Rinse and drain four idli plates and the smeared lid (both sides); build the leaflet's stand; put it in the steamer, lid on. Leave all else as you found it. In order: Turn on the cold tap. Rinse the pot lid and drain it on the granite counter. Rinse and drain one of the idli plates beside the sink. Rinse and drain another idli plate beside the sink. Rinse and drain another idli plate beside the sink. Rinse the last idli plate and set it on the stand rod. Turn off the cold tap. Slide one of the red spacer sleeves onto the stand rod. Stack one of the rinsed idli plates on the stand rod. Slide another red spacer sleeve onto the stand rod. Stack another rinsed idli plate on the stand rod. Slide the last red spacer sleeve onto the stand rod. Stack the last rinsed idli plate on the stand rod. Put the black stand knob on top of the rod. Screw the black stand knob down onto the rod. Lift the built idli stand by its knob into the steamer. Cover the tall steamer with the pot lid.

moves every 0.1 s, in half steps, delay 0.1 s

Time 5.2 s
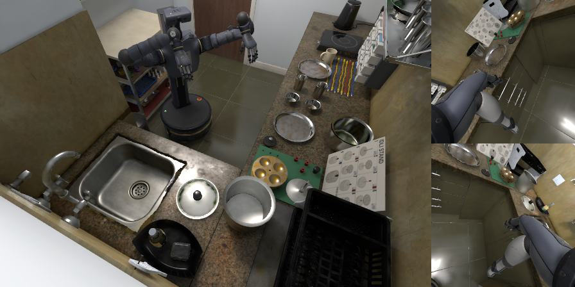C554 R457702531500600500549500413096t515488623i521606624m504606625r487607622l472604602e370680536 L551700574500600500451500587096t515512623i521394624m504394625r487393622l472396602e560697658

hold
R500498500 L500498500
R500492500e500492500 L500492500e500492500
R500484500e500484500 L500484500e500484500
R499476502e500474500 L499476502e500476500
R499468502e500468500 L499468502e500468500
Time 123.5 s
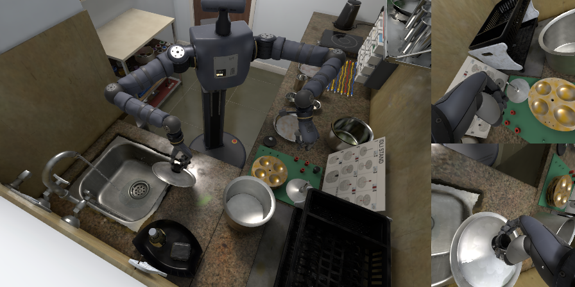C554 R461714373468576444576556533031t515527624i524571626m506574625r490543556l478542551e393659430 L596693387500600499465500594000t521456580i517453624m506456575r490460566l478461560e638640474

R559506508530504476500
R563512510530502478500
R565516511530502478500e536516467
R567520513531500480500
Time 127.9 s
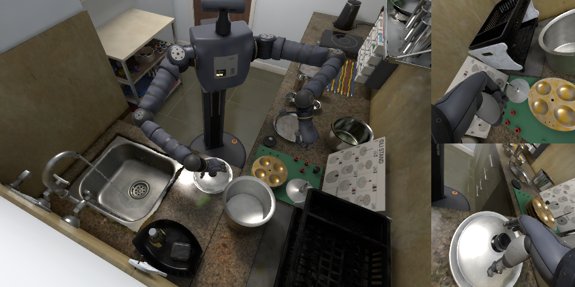C554 R498743383500600499585500552096t515488623i521604625m504606625r487607622l472604602e420680415 L596693387500600499465500594000t521456580i517453624m506456575r490460566l478461560e638640474

hold
hold
hold
hold
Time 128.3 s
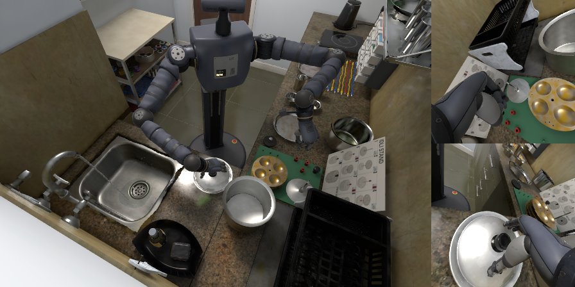C554 R498744383500600500585500552096t515488623i521604625m504606625r487607622l472604602e420680415 L596693387500600499465500594000t521456580i517453624m506456575r490460566l478461560e638640474

hold
hold
hold
R500464500t500501500i500498500m500498500r500498500l500499501 L491542481
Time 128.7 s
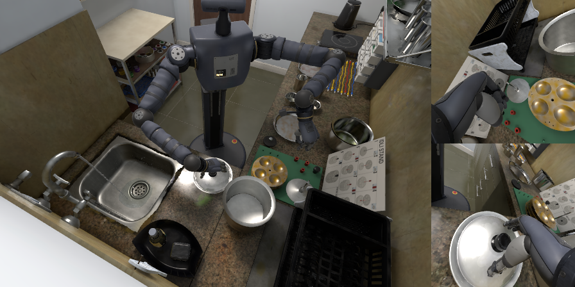C554 R498744383500600500585500552096t515488623i521604625m504606625r487607622l472604602e420680415 L596693387500600499465500594000t521456580i517453624m506456575r490460566l478461560e638640474

R500430504498498500500t500509501i500490501m500490500r500490500l500493504 L481584461
R504430506492490501500t500512501i500489500m500488500r500488500l500492504 L477606456502498500500
R513452511486480499500t500515501i500492499m500488500r500489500l500492504 L479606459e469544452
R517466515482474499500t500513500i500492499m500488500r500489500l501491504 L484610471e471546462
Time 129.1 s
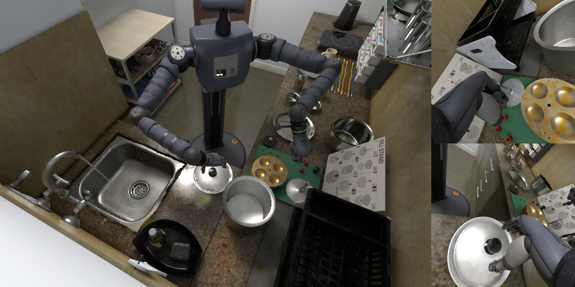C554 R500731384500600494581503558078t515500624i521592625m504594625r488595622l472596606e418675414 L592713379500600501464499593000t521456580i517453624m506456575r490460566l478461560e632649465

R521472517478470500500t500512500i500489500m500488500r500489500l501492503 L491602485e478548475
R523478518476470502500t500513500i500488500m500488500r500489500l500490502 L496566494
R524480520478470502500t500512500i500488500m500488500r500488500l500487501
R524482520478470500500t500510500i500488500m500488500r500488500l500489500e511486489
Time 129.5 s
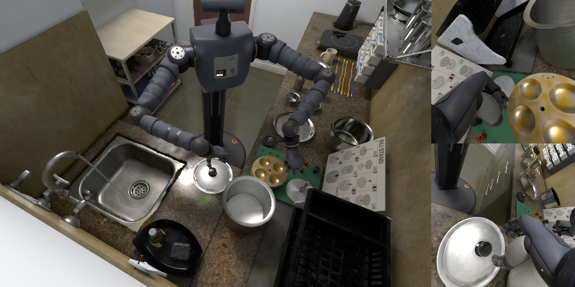C554 R504726387503597478567515573049t515515625i521579625m504580625r488581622l472583610e419673412 L591727376500600500464500593000t521456580i517453624m506456575r490460566l478461560e629656461

R525486518478468498500t500509500i500488500m500488500r500488500l500491499
R527488518478468500500t500509500i500495500m500495500r500493500l500491499 L500500502
R527492518478468500500t500502500i500495500m500495500r500494500l500496500
R529494518480468499500t500503500m500497500r500496500l500495500
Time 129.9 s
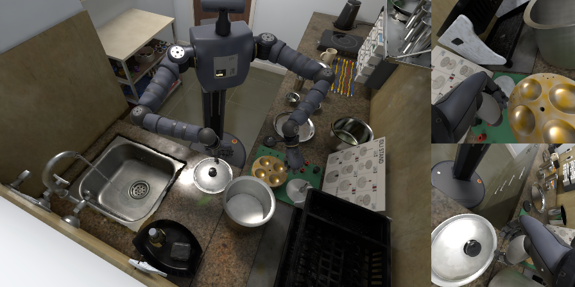C554 R510723390511592463548528583029t515525625i521569625m504569625r488570622l472572609e422671410 L590727377500600500464500593000t521456580i517453624m506456575r490460566l478461560e630656461

R527496518480468499500t500503499m500498499
R527498516480468499500t501513497i500493498m500496499
R527500516480468499500t500503500i500498500m500499500
R527500514480468499500t500508498i500495499m500497500
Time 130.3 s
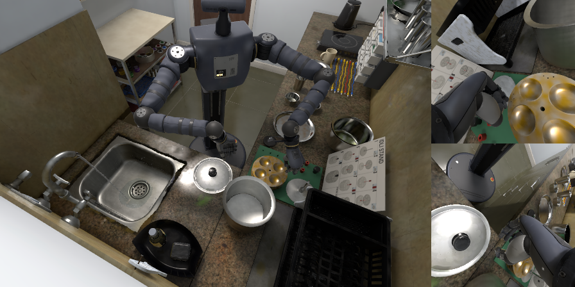C554 R517722393521586453528540587016t516533623i521563624m504565625r488567622l472569609e427671408 L590727377500600500464500593000t521456580i517453624m506456575r490460566l478461560e630656461

R527502514480466499500t499494502i500504501m500501501
R525504512482466499500t499495501m500501500
R523504510482468499500
R521504511482468499500i500501500
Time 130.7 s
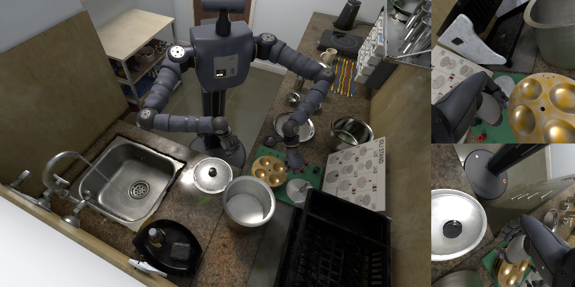C554 R523723396534579448507553585023t515528624i521566625m504566625r488567622l472569609e431671407 L591727377500600500464500593000t521456580i517453624m506456575r490460566l478461560e630656461

R519504509480466501500
R519506507480466501500
R517506507482466501500e514490493
R516506505482468501500
